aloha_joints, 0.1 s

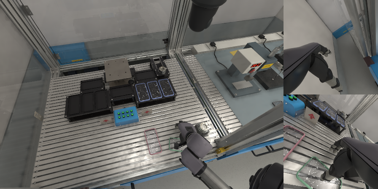R joints -35 9 130 -19 -68 47, 272 -357 834, 0 0 -100, 80 -61 0, 82, tips 15 -2 125, 25 95 126, 5 95 125, -15 96 122, -38 95 107. L joints 46 64 95 68 -100 -4, 500 574 1250, 3 4 -100, -99 16 -3, 96, tips 15 12 123, 26 -105 124, 5 -106 125, -16 -106 122, -40 -102 103. Torso joints 479. Base. Camera 216 -45 1581, 44 -35 -83, -62 -78 0
[0.809, 1.116, 1.656, 1.193, -1.740, -0.070, 1.00, 0.015, 0.012, 0.123, 0.026, -0.105, 0.124, 0.005, -0.106, 0.125, -0.016, -0.106, 0.122, -0.040, -0.102, 0.103, -0.619, 0.164, 2.277, -0.325, -1.192, 0.828, 0.86, 0.015, -0.002, 0.125, 0.025, 0.095, 0.126, 0.005, 0.095, 0.125, -0.015, 0.096, 0.122, -0.038, 0.095, 0.107, 0.479, 0.000, 0.000, 0.000]

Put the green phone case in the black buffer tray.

[0.810, 1.115, 1.655, 1.191, -1.742, -0.070, 1.00, 0.015, 0.012, 0.123, 0.026, -0.105, 0.124, 0.005, -0.106, 0.125, -0.016, -0.106, 0.122, -0.040, -0.102, 0.103, -0.638, 0.148, 2.271, -0.338, -1.165, 0.827, 0.86, 0.015, -0.002, 0.124, 0.025, 0.096, 0.125, 0.005, 0.096, 0.125, -0.015, 0.095, 0.122, -0.038, 0.094, 0.107, 0.479, 0.000, 0.000, 0.000]
